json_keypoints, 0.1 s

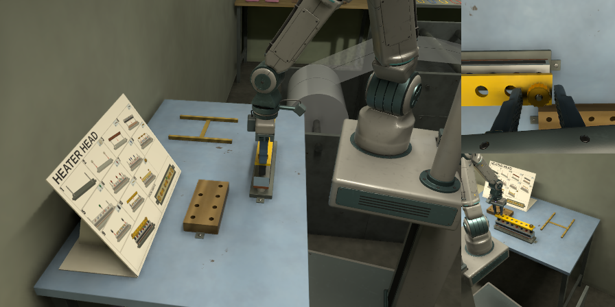R 362 153 134, 1 0 -100, -25 97 0, 38. Base. Camera 161 1023 702, 27 -80 -54, -95 -32 -1
{"arm": {"points": [360.4, 153.0, 253.9, 368.8, 124.9, 133.9, 354.4, 181.4, 133.8]}, "base": [0.0, 0.0, 0.000]}

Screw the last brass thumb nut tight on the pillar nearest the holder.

{"arm": {"points": [360.6, 153.8, 253.6, 369.5, 125.6, 133.7, 353.1, 181.6, 133.5]}}
